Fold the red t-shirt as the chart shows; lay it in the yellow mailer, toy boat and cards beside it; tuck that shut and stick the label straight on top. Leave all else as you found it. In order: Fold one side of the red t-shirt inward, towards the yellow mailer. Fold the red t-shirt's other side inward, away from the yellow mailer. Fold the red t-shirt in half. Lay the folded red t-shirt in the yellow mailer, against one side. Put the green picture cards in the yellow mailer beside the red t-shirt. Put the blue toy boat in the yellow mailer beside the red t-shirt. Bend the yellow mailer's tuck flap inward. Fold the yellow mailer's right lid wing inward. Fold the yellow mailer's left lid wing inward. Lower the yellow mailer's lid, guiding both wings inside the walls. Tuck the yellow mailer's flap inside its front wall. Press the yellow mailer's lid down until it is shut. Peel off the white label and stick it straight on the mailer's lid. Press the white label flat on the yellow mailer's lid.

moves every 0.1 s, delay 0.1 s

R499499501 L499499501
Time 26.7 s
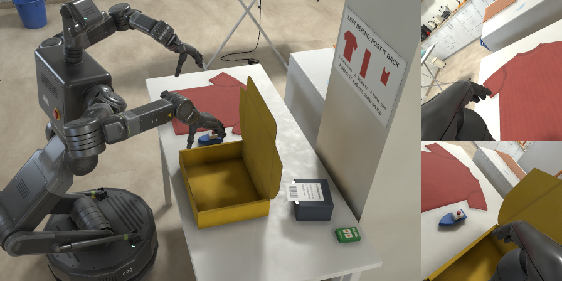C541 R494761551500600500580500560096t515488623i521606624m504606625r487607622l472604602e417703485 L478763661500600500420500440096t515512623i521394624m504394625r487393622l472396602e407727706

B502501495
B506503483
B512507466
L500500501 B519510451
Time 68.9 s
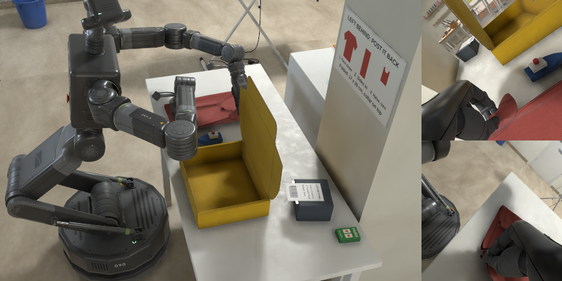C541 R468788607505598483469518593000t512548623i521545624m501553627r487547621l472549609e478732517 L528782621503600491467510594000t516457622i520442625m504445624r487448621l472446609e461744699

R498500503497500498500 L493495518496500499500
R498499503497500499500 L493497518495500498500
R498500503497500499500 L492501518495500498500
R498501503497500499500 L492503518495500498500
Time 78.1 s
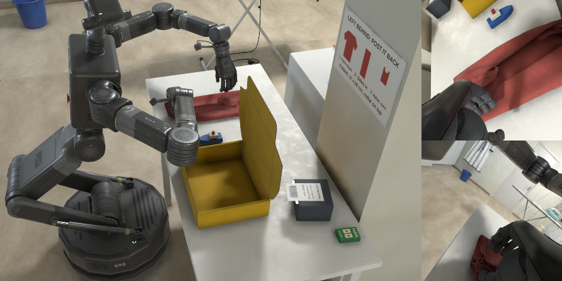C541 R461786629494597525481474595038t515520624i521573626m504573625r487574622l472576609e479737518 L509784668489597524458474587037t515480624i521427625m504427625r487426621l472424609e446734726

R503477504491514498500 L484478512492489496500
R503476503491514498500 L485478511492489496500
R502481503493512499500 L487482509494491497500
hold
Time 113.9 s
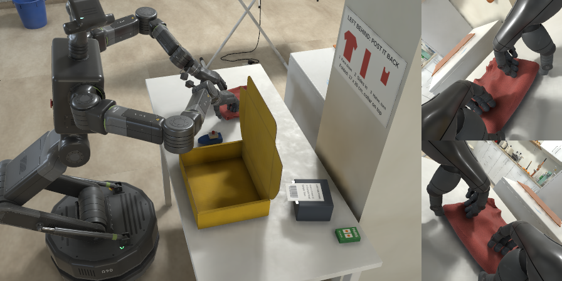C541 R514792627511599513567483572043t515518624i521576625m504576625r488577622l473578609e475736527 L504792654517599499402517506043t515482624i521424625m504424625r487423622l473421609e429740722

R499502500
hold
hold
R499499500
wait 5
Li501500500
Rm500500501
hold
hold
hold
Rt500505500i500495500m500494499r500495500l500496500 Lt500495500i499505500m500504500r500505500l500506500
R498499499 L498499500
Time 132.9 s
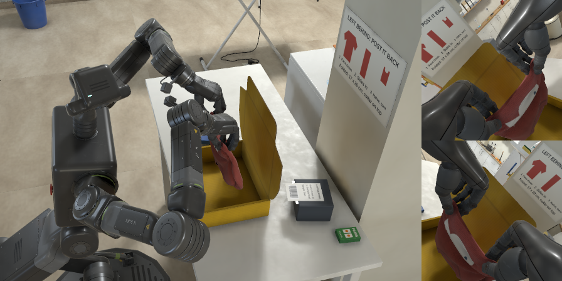C541 R508722501513598511576483562003t514533626i518550625m504552625r487548622l473549610e484704405 L501722530517599497403517518003t516463625i522444626m503446626r487451622l472451609e450698611

hold
R499499500
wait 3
R489503502 L489503501
R480507503499501501500 L479506501500499501500
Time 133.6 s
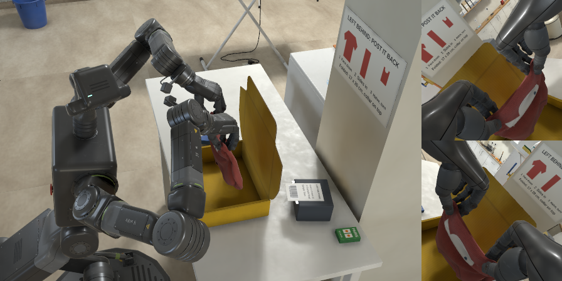C541 R507723502513598511576483562003t514533626i518550625m504552625r487548622l473549610e484704405 L500723530516599497403517518003t516463625i522444626m503446626r487451622l472451609e450698611

R474509504498501502500 L473509501500498502500
R474510503 L474510501
R477512502498500502500 L478512500501499502500
R481513500 L481513499501500502500
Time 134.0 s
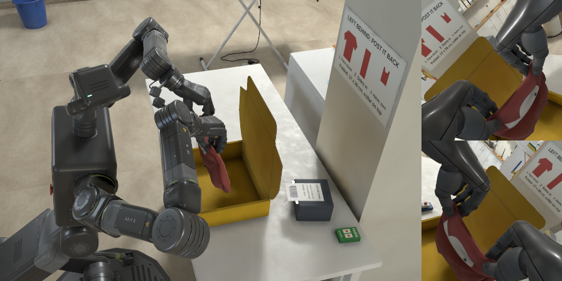C541 R499726503512599509577485562003t514533626i518550625m504552625r487548622l473549610e484702406 L492726530515599497403515516003t516463625i522444626m503446626r487451622l472451609e448698613

R484514499 L483515498500500502500
R485516498499500501500 L484516498500500502500
R485516498 L485516498500500502500
R486517498499500501500e499500499 L486516498e499500500
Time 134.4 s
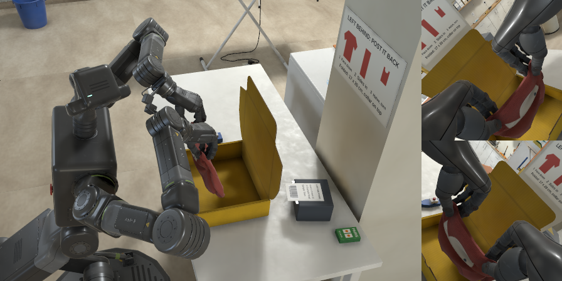C541 R492733502510599508577488562003t514533626i518550625m504552625r487548622l473549610e484703406 L485733529512599498402512516003t516463625i522444626m503446626r487451622l472451609e448699613

R488517498499500502500e499501498 L489517499500500502500
R491517498 L491517499
R494516499499500501500 L494516499
R496516500499500501500 L496516499501500501500
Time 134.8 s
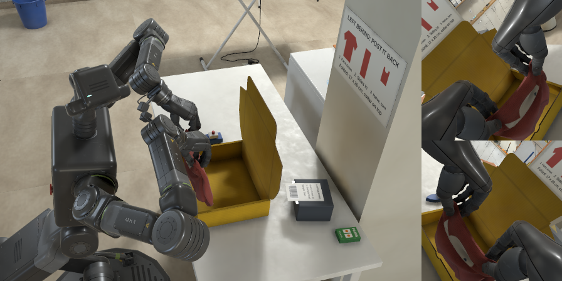C541 R488740501508599507578490562003t514533626i518550625m504552625r487548622l473549610e484704406 L481740529510599498402511516003t516463625i522444626m503446626r487451622l472451609e449700613

R498516500 L498516500
R500516500499500501500 L500516501500500501500
R503515501499500500500 L503515502500500501500
R505514502 L505515503
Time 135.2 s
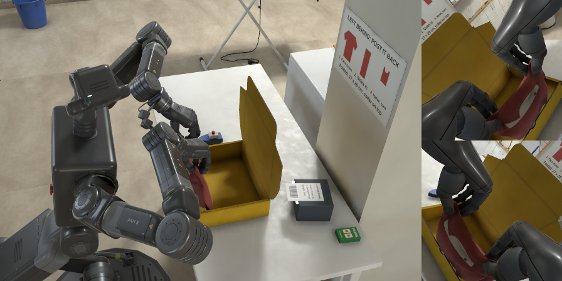C541 R489747501507600506578491562003t514533626i518550625m504552625r487548622l473549610e486707406 L482747529509600498402509516003t516463625i522444626m503446626r487451622l472451609e451703613

R508513503 L507513503
R509513503 L509512503
R510511503 L510511503
R511511503 L511511504
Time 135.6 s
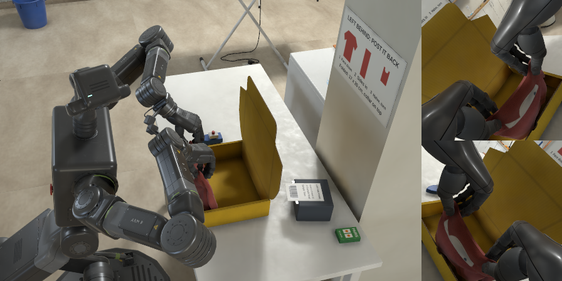C541 R493753503507600505578491562003t514533626i518550625m504552625r487548622l473549610e488710407 L485753530508600499402508516003t516463625i522444626m503446626r487451622l472451609e452707614

R511510503 L511510504500500499500
R512510503501500499500 L512510504
R512509503e501504500 L512509504500500498500
R512509503501500499500e501504500 L512509504
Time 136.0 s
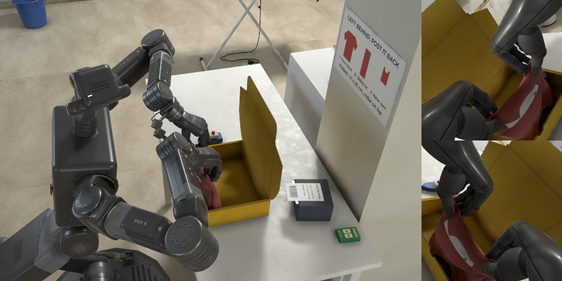C541 R498757504507600506578490562003t514533626i518550625m504552625r487548622l473549610e489713407 L491757531509600499402509516003t516463625i522444626m503446626r487451622l472451609e453711615

R512508503e502505501 L512508504499500498500
R513509504501500498500 L512509504
R513508504 L513508505500500499500
R512507503 L512507504500500498500
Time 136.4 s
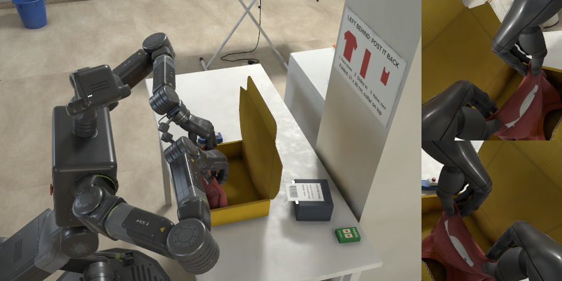C541 R503760505509599507577489562003t514533626i518550625m504552625r487548622l473549610e490715407 L495760532511599498402511516003t516463625i522444626m503446626r487451622l472451609e454714616

R507504502 L507505503e499502501
L502502501
R499499500
hold
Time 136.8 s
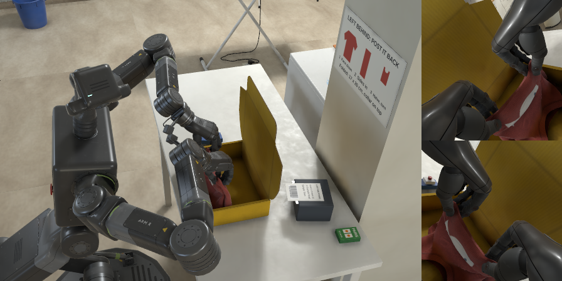C541 R505762506509599507577488562003t514533626i518550625m504552625r487548622l473549610e491716408 L498762533512599498402513516003t516463625i522444626m503446626r487451622l472451609e454715617

hold
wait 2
R504503501501500499500 L503503502
R509507502501501498500 L508507503500499498500
R512510503502501498500 L512509504
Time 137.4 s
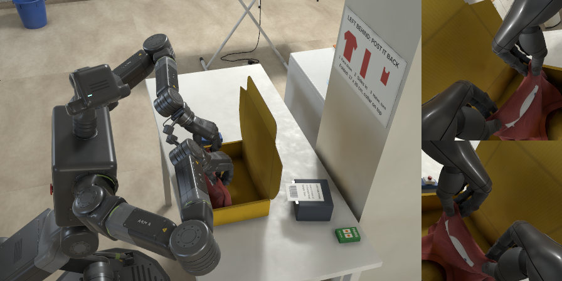C541 R506763506510599508577487562003t514533626i518550625m504552625r487548622l473549610e491718408 L499763533513599498402513516003t516463625i522444626m503446626r487451622l472451609e454717617

R512509504502501498500 L513509504500499497500
R512509503502500498500 L512509505
R512509503501500497500 L511509504499500497500
R512509502501501497500 L511509504499500497500
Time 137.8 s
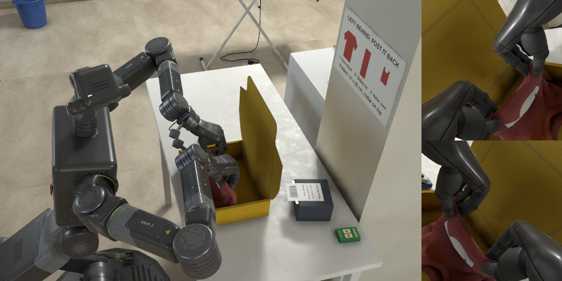C541 R512767507512599510577484561003t514533626i518550625m504552625r487548622l473549610e492721408 L505767535516599498402516515003t516463625i522444626m503446626r487451622l472451609e455720618

R512509503502501497500 L511509504500499497500
R512510503502501498500 L511509504500499497500
R511510503502501498500 L511509504500499497500
R511510502502501497500 L511510504499499497500
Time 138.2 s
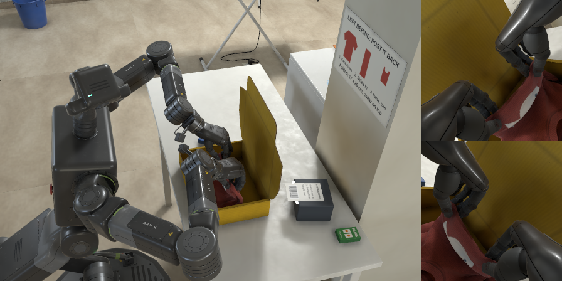C541 R517771509516598512578480560003t514533626i518550625m504552625r487548622l473549610e493725408 L510771536519598497403520514003t516463625i522444626m503446626r487451622l472451609e455724618

R510509503502500497500 L511510504499499497500
R510509502502500497500 L510509504500500496500
R510509503502501497500 L510509504500500496500
R510509502502501497500 L509510504500499496500e501507500
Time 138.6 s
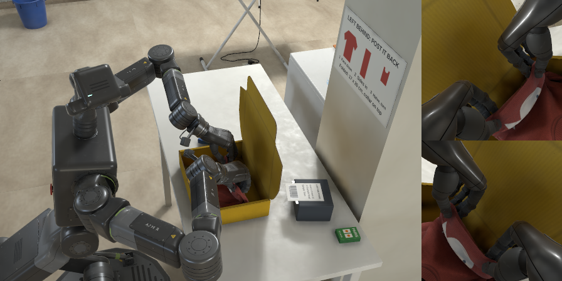C541 R522776510519597515577476559003t514533626i518551625m504552625r487548622l473549610e494729409 L514775538524597497404524514003t516463625i522444626m503445626r487451622l472451609e455728618

R510509503502501497500e502506502 L509510503499499497500
R510510502502501497500 L509510503499499496500
R510510503503501496500 L509509503499500496500
R508509502 L508509504500500496500
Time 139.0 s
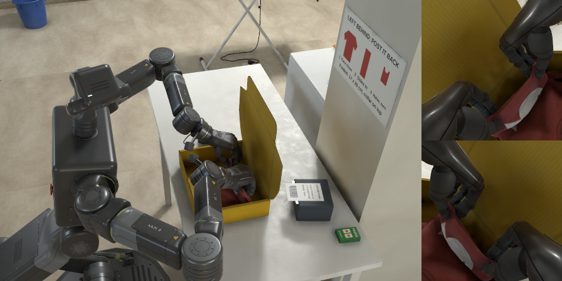C541 R526780511523596517577471557003t514534626i518551625m504552625r487548622l473549610e495732409 L519780539529596496405529512003t516463625i522444626m503445626r487451622l472451609e456732619

R507508502502500497500 L507508503500499497500
R506507501502500497500 L506508502500499497500
R506508501502501497500 L505508502499499497500
R506507501 L505507502499499497500
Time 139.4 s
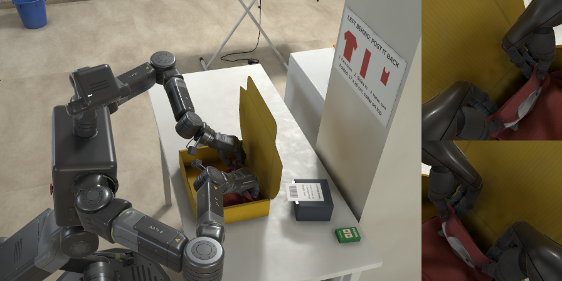C541 R530783512527594520576466556003t514534626i518551625m504552625r487548622l473549610e495736409 L522783540532595496406533512003t516463625i522444626m503445626r487451622l472451609e456735619

R505507502501501498500 L505507503500499497500
R505507502501501498500 L506507502500500497500
R505507502502501497500 L505507502500500497500
R503504501 L503504502
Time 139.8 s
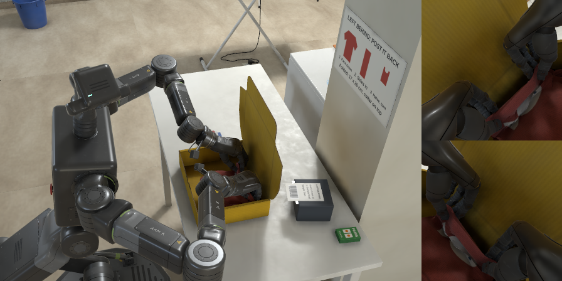C541 R532787512530593521576464554003t514534626i518551625m504552625r487548622l473549610e495739410 L525787540536593496407536511003t516463624i522444626m503445626r487451622l472451609e456739618

hold
hold
L499499500
hold
Rt503526490i502487495m501495497r500501500l499502500 L499499500t501479491i498513495m501507496r500499500l500498500
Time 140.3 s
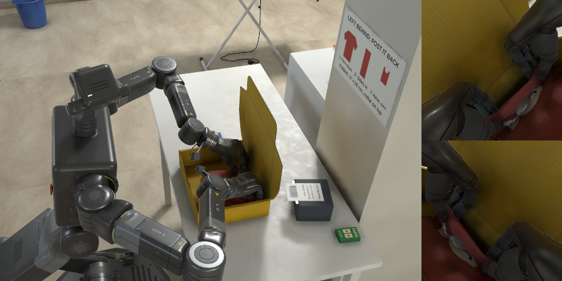C541 R533787513531593522575462554003t514534626i518551625m504552625r487548622l473549610e495740410 L526788541537593496408537511003t516463624i522444626m503445626r487451622l472451609e456740618

R498499499t502514495i503497499m501502499r500508500l499507501 L498499500t500491496i499504498m501500498r500493500l499493501
Rt501499498i502510500m500511500r500513500l498515500 L497498500t499505499i499494499m501492499r500487500l499484501
R497499499t500494499m500512500r500515499l500516500 L496498500t499509500i500491499m500490499r500485499
R497498500t500492499i500515498m500511499l501510499 L497498499t499511501i499491500m500490500
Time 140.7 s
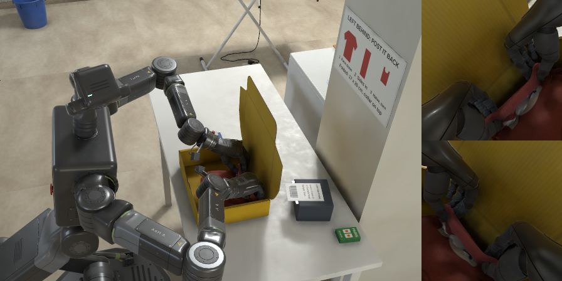C541 R533787512531593522575462553011t515533624i520557626m504561625r487560622l471562610e495740410 L525787541537593496408537511012t516466624i521439625m504439625r487440622l471438610e456740619

R496498500i501513498m500506500r500507500l501507499 L497498499t499509501i500493500m500494500r500494500l501494499
R496498500t500498500i501506500m500502500r500504500 L497498499t500504500i500498500m500498500
Ri500500501 L497499499t500500499i500501500m500501500
R497498500t500503500i500502501r500499500l500499500 L497499499t500499500
